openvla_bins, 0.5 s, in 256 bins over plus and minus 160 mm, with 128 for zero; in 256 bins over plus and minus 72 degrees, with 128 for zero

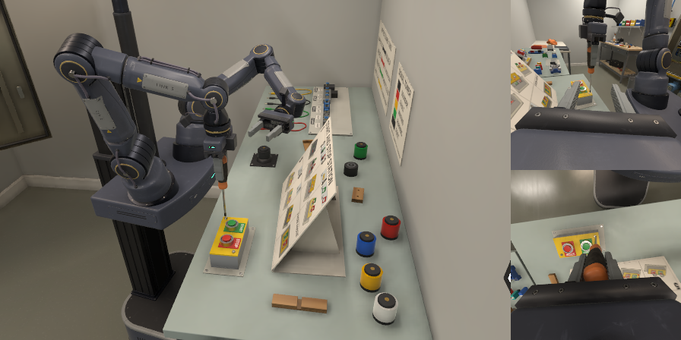R -91 5 1057, 3 85 52, 21 -52 83, 32. L 15 -110 1212, -55 52 -65, -83 -26 49, 56. Base. Camera 769, -4 -85 -52

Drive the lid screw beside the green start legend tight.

126 128 129 124 43 75 0 128 128 128 128 128 128 130 128 128 128
